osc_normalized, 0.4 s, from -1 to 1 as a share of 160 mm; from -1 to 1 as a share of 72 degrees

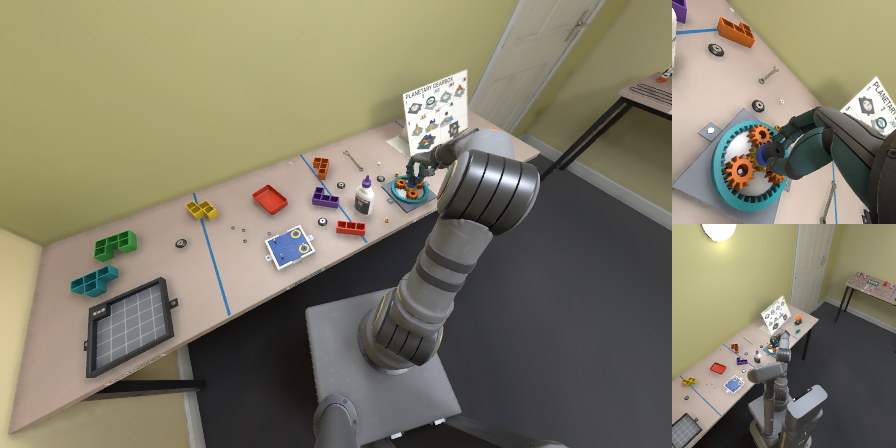R 478 -229 71, 0 0 -100, 98 18 -1, 20, tips 12 22 104, 20 54 105, 6 55 105. Base. Camera 9 142 586, 55 -13 -82, -23 -97 0

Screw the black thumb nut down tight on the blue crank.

[-0.005, 0.002, -0.005, 0.004, -0.001, -0.476, 0.90, -0.001, 0.008, -0.007, -0.004, -0.015, -0.002, 0.001, -0.012, -0.004, 0.000, 0.000, 0.000]
